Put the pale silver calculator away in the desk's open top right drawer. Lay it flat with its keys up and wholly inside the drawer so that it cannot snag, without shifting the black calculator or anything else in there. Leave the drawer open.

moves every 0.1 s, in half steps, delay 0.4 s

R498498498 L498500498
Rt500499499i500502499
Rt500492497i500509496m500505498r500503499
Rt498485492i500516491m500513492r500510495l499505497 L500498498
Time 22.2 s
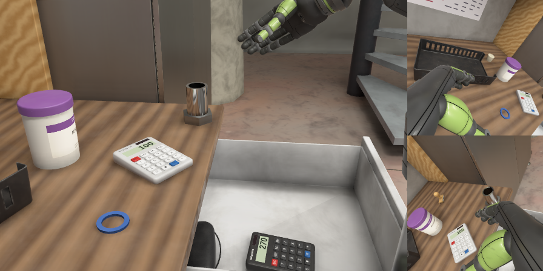C526 R522541440420554474485524596096t515488623i521606624m504606625r487607622l472604602e629543403 L440546311536550579592498460096t515512623i521394624m504394625r487393622l472396602e474573215

Rt499480487i500521485m500518487r500516490l499511492
Rt500484487i500514488m500518486r500516488l498517485
Rt500491492i500510490
Rt501496495i500506494m500506495r500508493
Rr500506495l500504495
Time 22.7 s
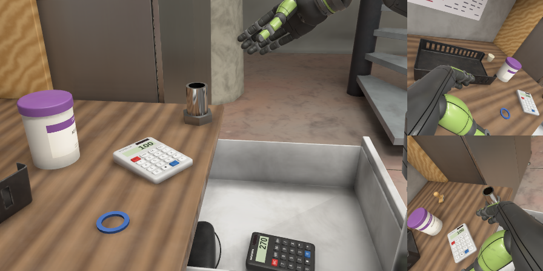C526 R522541440420554474485524596096t515480620i521612622m504612623r487610620l472605602e629543403 L440546312536551579592498460096t515512623i521394624m504394625r487393622l472396602e474572215

Rt501501500i500499501m500499501r500502499l500502498
R494502497504500501500t500504504i500495504m500495504r500495504l501498503
R487510496508498499500i500495504m500495504
R475520493514494499500t500504504i500495504m500495504r500494504
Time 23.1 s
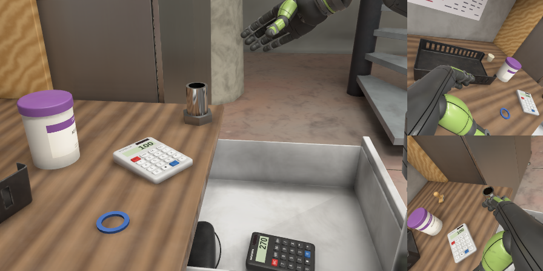C526 R522541440420554474485524596096t514464608i521629608m504629609r487627608l470621589e629543403 L440546312536551579592498460096t515512623i521394624m504394625r487393622l472396602e474572215

R461530491522490500500t500504503i500496503m500496503
R451540491528488501500
R447544490533488500500m501500500
R447546490535486500500t500509505i500495503m500498501
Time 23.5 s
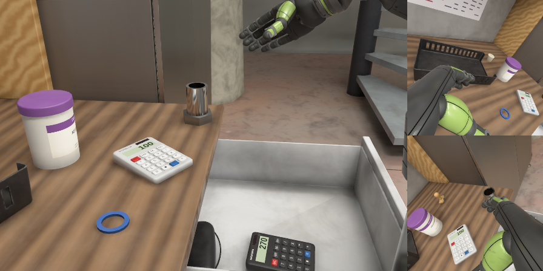C526 R521542439420554475485522596096t515467610i521625611m504626612r487626609l471619590e628543403 L440545312536551579592498460096t515512623i521394624m504394625r487393622l472396602e474572215

R447546488536484502500t500501501i500501500m500501500
R451544489536482504500t500506503i500497501m500497501
R455540490534482504500t500496498i500502499m500500501
R459538493532480504500
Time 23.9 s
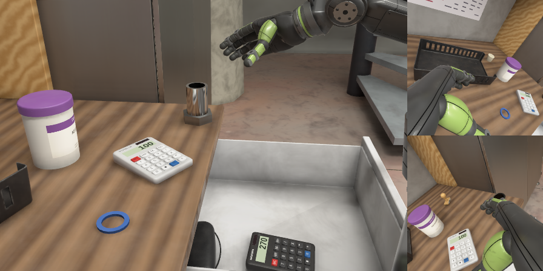C526 R510552438422560481475499597096t515471613i521621614m504623614r487623611l471619590e625544407 L440546312536551579592498460096t515512623i521394624m504394625r487393622l472396602e474572215

R459536493532480504500t500496498m500501500
R463534493532478504500
R465532492532478504500
R469532494530478503500
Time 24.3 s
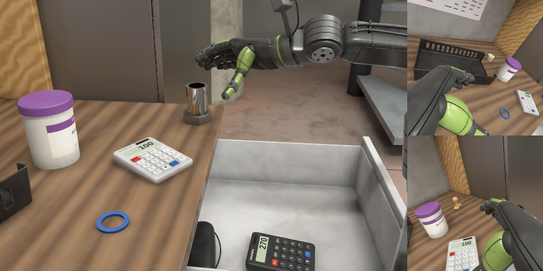C526 R501560437423562485464477591096t515476616i521619615m504621615r487622611l471619590e622546410 L440546312536551579592498460096t515512623i521394624m504394625r487393622l472396602e474572215

R470528495530476503500
R472526497528474503500
R474524497528474501500
R476522498528474501500
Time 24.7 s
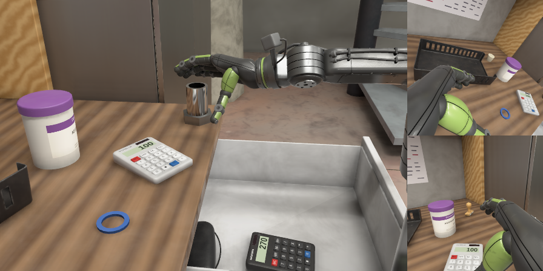C526 R491570435424563487450454573096t515472614i521621614m504622615r487622611l471619590e615552416 L440546312536551579592498460096t515512623i521394624m504394625r487393622l472396602e474572215

R478520498527474499500
R480520498527472499500
R482518499527472499500
R484514499525472496500
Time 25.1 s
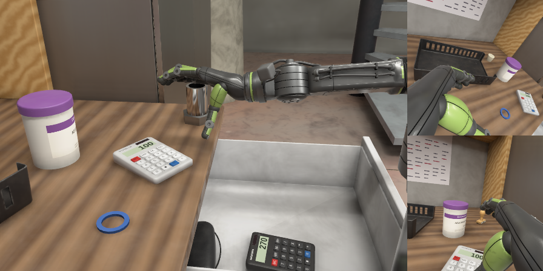C526 R486575435425565486440442554096t515472614i521621614m504622615r487622611l471619590e611553418 L440546312536551579592498460096t515512623i521394624m504394625r487393622l472396602e474572215

R486512499525472494500
R486512499525472494500
R487510502526472492500
R487510502526474491500
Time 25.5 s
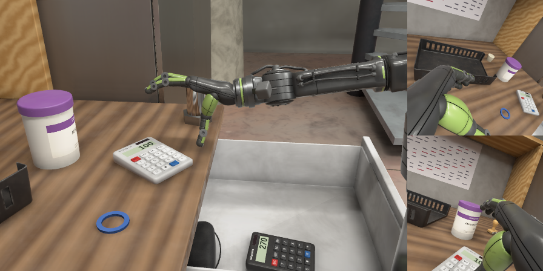C526 R482580435429568484430434528096t515472614i521621614m504622615r487622611l471619590e605551422 L440546312536551579592498460096t515512623i521394624m504394625r487393622l472396602e474572215

R488508500526474491500
R490506500526474491500
R491506503526474489500
R489506502527476487500
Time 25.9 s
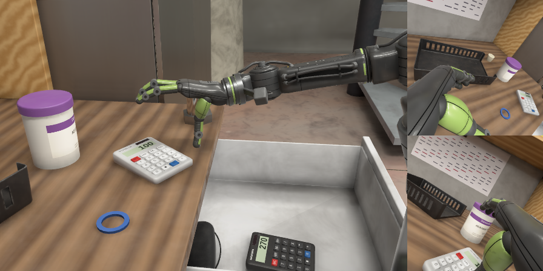C526 R479583435436575483424435499096t515472614i521621614m504622615r487622611l471619590e597547425 L440546312536551579592498460096t515512623i521394624m504394625r487393622l472396602e474572215

R489506502529478487500
R491506503531480487500
R491506503529480487500
R489506502531480485500
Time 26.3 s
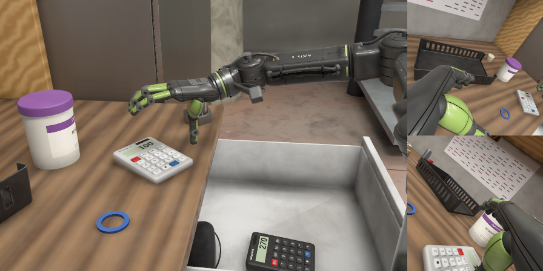C526 R476586436446583487422445469096t515472614i521621614m504622615r487622611l471619590e589549428 L440546312536551579592498460096t515512623i521394624m504394625r487393622l472396602e474572215

R489506502531482485500
R489504504533484486500
R489506502533484486500
R489506502531486487500
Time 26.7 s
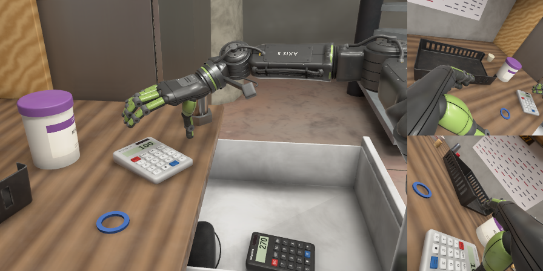C526 R474589438456590498424462447096t515472614i521621614m504622615r487622611l471619590e581553429 L440546312536551579592498460096t515512623i521394624m504394625r487393622l472396602e474572215

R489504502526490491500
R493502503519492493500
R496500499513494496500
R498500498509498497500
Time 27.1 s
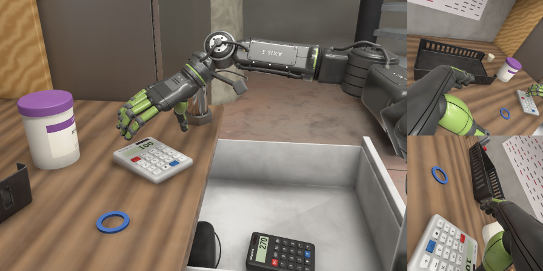C526 R472590439464593513428482433096t515472614i521621614m504622615r487622611l471619590e576556430 L440546312536551579592498460096t515512623i521394624m504394625r487393622l472396602e474572215

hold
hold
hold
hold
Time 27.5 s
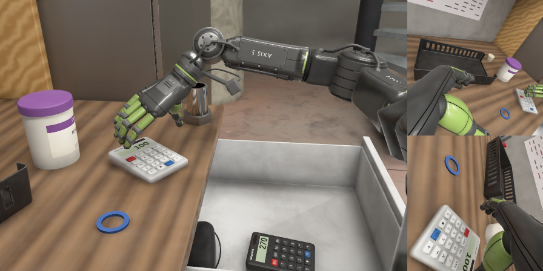C526 R471592440468592525432496427096t515472614i521621614m504622615r487622611l471619590e571557430 L440546312536551579592498460096t515512623i521394624m504394625r487393622l472396602e474572215

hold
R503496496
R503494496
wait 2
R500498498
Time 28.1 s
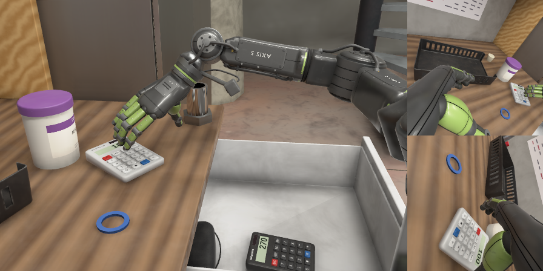C526 R470592440469591526432498427096t515472614i521621614m504622615r487622611l471619590e571557430 L440546312536551579592498460096t515512623i521394624m504394625r487393622l472396602e474572215

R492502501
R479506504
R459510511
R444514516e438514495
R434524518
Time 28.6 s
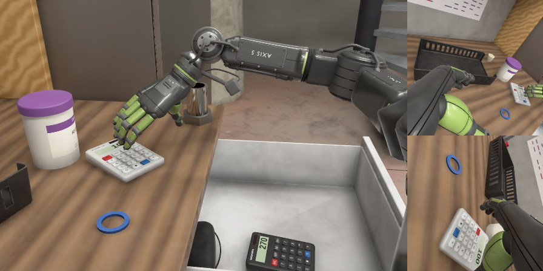C526 R470592440469591526432498427096t515472614i521621614m504622615r487622611l471619590e571557430 L440546312536551579592498460096t515512623i521394624m504394625r487393622l472396602e474572215

R434530518
R453542512
R477548504
R496546501
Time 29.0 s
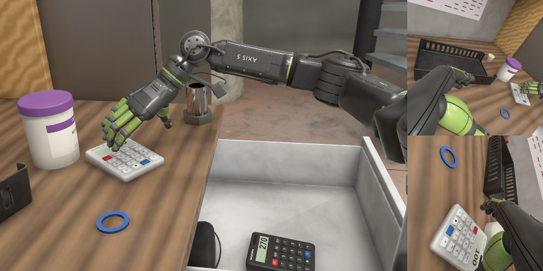C526 R462594443469591526432498427096t515472614i521621614m504622615r487622611l471619591e562560429 L440546312536551579592498460096t515512623i521394624m504394625r487393622l472396602e474572215

R502536498
R502524498
R500512498
R500504498
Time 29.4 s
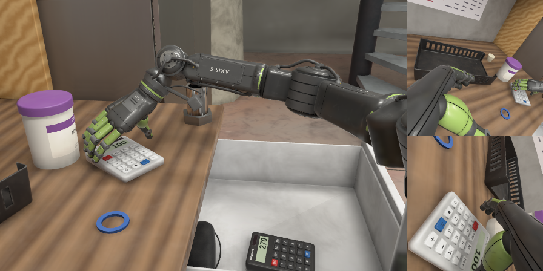C526 R452605446469592526432498427096t515472614i521621614m504622615r487622611l471619590e550564427 L440546312536550579592498460096t515512623i521394624m504394625r487393622l472396602e474572215

hold
hold
R501488496t500507505i500489508m500488508r500490508l501491508
R501480496t500512507i500488508
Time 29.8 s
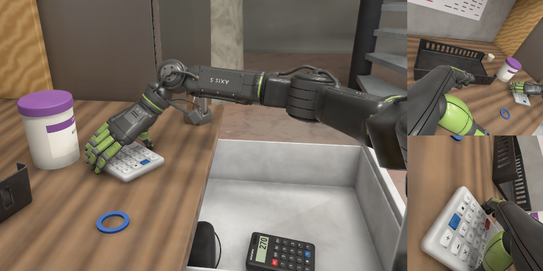C526 R452610446469591526432498427096t515472614i521621614m504622615r487622611l471619590e551566426 L440546312536551579592498460096t515512623i521394624m504394625r487393622l472396602e474572215

R502482498i500486508m500488507r500488508l501490508
Rt500504502m500488504r500487504l500490507
Rt501506502i500491503m500499500r500494503l500495504
Rt501523506i499484504m500497499
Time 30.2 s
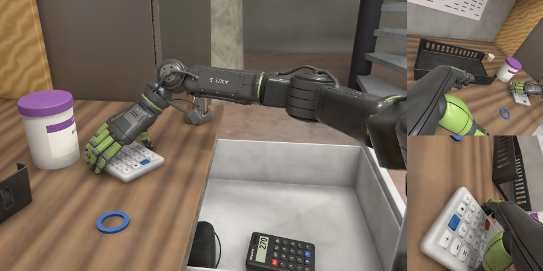C526 R452609446469591526432498427096t515475616i521617618m504616620r487618615l472614595e550566426 L440546312536551579592498460096t515512623i521394624m504394625r487393622l472396602e474572215

Rt502538507i499479504m500495499r500502500
Rt501534506m500492500r500493502
Rt499535504i499472507m500484503r501490502l500498501
Rt498535504m500483504
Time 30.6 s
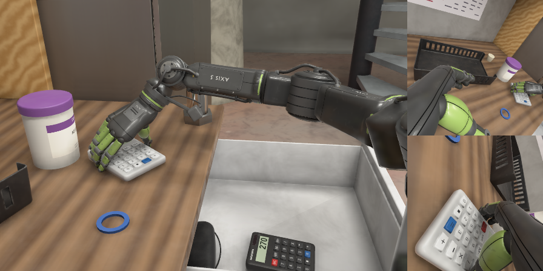C526 R452607446469591526432498427096t516482620i521609622m504607623r487607621l472603603e551565427 L440546312536551579592498460096t515512623i521394624m504394625r487393622l472396602e474572215

Rt497536503
R504488499i500470507r501492502
R510476500t496535503
R524464504
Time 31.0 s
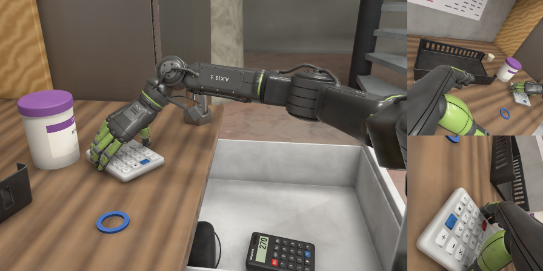C526 R452607446469591526432498427096t517485621i521611622m504608624r487607621l473601604e551565427 L440546312536551579592498460096t515512623i521394624m504394625r487393622l472396602e474572215

R541458507
R565458514t495533503i500467508m501482502r501490502
R582460519
R593466523t493526503i500473508m500485502r501491502
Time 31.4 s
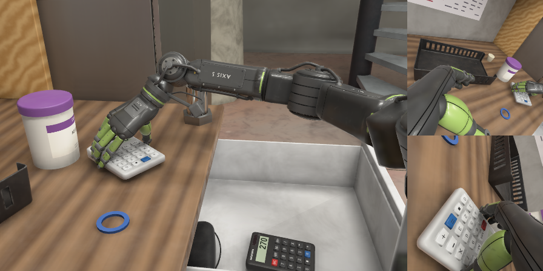C526 R453605446469591526432498427096t517486622i521613621m504609625r487608621l473599605e551564427 L440546312536551579592498460096t515512623i521394624m504394625r487393622l472396602e474572215

R599472524498498500500t493521502i500476507r501493502
R601478524t494518502i500477507m500487501
R599482524500498500500t495515502i499478507
R599486526500496500500t496512501i499479507m500488501
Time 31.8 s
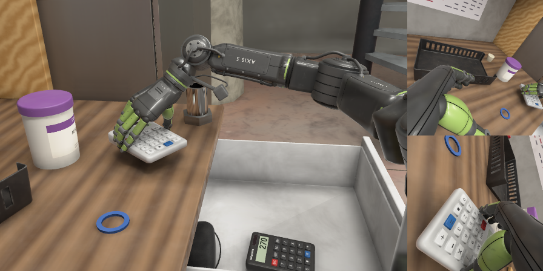C526 R468596450469591527432498427096t516484622i521613621m505609625r487608621l473599605e563560429 L440546312536550579592498460096t515512623i521394624m504394625r487393622l472396602e474572215

R601490526t497511502i499480507
R601496528500498500500t499524504i499473508m500486502r501491502
R601502528500496500500t500534504i499470507m500485501
R599508528t500536504e548480482
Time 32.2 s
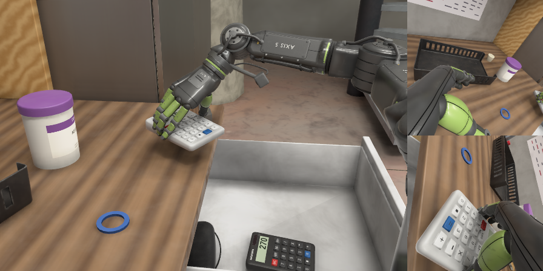C526 R492592457468591526433498425096t513483621i522613621m504608625r488608621l473599605e586551428 L440546312536550579592498460096t515512623i521394624m504394625r487393622l472396602e474573215

R599516528500498498500
R595526527500498498500t499534504i498470507r501492502
R589538526500496500500m500483501
R579554524
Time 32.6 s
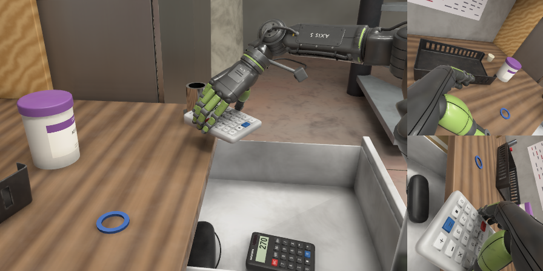C526 R513593463467591525435497424096t514484621i522611622m505607625r488607622l473600605e598544424 L440546312536550579592498460096t515512623i521394624m504394625r487393622l472396602e474572215

R565568522
R550580517
R533580510
R517570505t497533504m500483502r501490502
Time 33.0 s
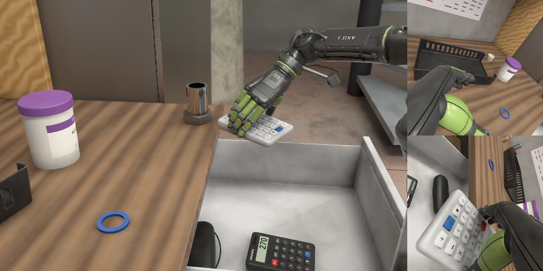C526 R530600468466591524437497423096t515484621i521612622m504608625r488607621l473600605e604542421 L440546312536550579592498460096t515512623i521394624m504394625r487393622l472396602e474572215

R508556501
R502538498t496526503i499473507m500485501r501491502
R500520498t497528503i499471507r501492502
R500506498t497532503i499469507m501483501r501491502
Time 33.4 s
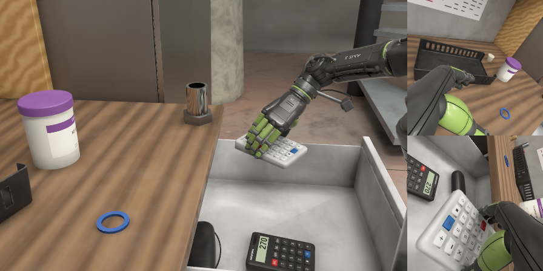C526 R540617472467591524437497423096t515483621i521612621m504608625r488607621l473600605e604544422 L440546312536551579592498460096t515512623i521394624m504394625r487393622l472396602e474572215

R500500498t496524503i500473507m501484502
Rt495519502i500475507
Rt494515502i500476507m500485502r501491502
R500500498t495512501i500478507m500486502
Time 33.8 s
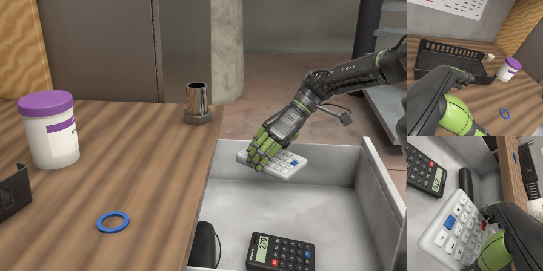C526 R540625472467591524437497422096t516484622i521613621m504609625r487608621l473600605e601547423 L440546312536551579592498460096t515512623i521394624m504394625r487393622l472396602e474572215

R500512498t495511501
R500528498t496515502i499475507m500486501
R498554498t497529504i499470507m500483501r501490502
R498576498t497531504i499469507
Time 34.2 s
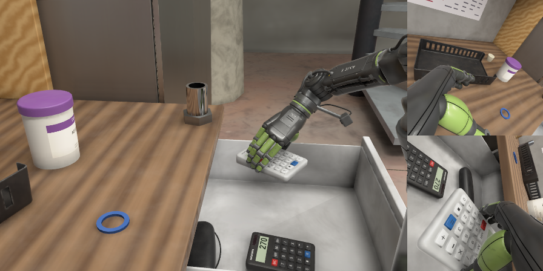C526 R541625472467591524437498422096t515484622i521613621m505609625r488608621l473600605e601547424 L440546312536551579592498460096t515512623i521394624m504394625r487393622l472396602e474572215

R500590498
R500592500t498531504
R500584500
R500570498
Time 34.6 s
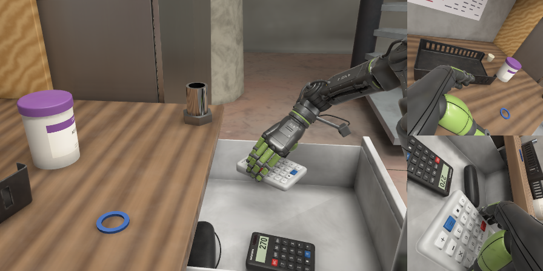C526 R540634472467591524437497422096t514484621i521610622m505607625r488606622l473600605e598549425 L440546311536551579592498460096t515512623i521394624m504394625r487393622l472396602e474572215

R500556498
R500544498
R502528498
R501514496
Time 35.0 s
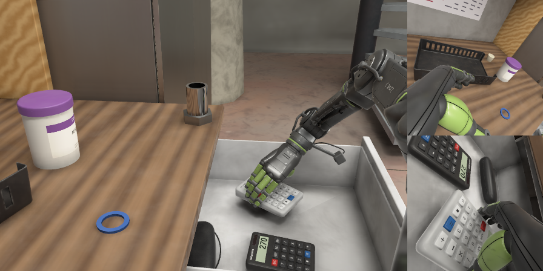C526 R540655472467591524437498422096t514483621i522610622m505607625r488606622l473600605e581560429 L440546312536551579592498460096t515512623i521394624m504394625r487393622l472396602e474572215

R500504498
hold
Rt498530504r501491502
hold
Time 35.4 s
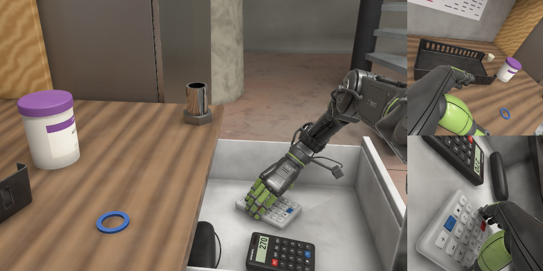C526 R540662472467591524437497422096t514483621i521611622m505607625r488606622l473600605e576567429 L440546312536551579592498460096t515512623i521394624m504394625r487393622l472396602e474572215

Rt499523504i499477506m500487501r501493502l500501500
R498496498t499508502i500493503m500496501r500498501
R498492498t500500499i500501499m500501499r500501500
R498490498t499496497i500502498m500503498r500502499l500502499
